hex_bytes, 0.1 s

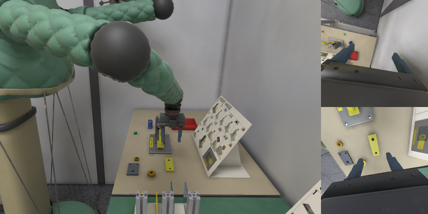R 63 458 864, 0 100 0, 100 0 4, 66. L -315 -39 1562, 0 100 0, -2 0 100, 110. Base. Camera 602, 1 33 94, 100 -3 0

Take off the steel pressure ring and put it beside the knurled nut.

8A47DD7138008008006628007F97FD800800800000800800800
